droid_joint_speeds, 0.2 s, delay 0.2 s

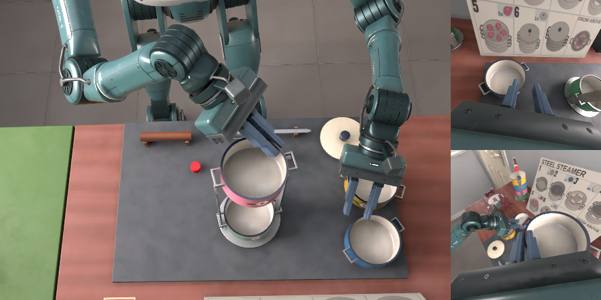R joints 68 -1 -38 89 -137 86 7, 563 95 310, 52 59 -62, 77 -64 4, 7. L joints 39 35 -24 88 -131 65 -3, 638 259 98, 68 -29 -68, -39 -92 0, 28. Torso joints 403. Base. Camera 841 1 1004, -38 3 -93, 15 99 -3

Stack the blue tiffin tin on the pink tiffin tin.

[-0.12, 0.04, -0.06, 0.05, -0.04, -0.09, 0.00, 1.00, 0.08, -0.22, -0.13, -0.45, -0.08, -0.28, -0.17, 0.74, 0.000, 0.000, 0.000, 0.00]
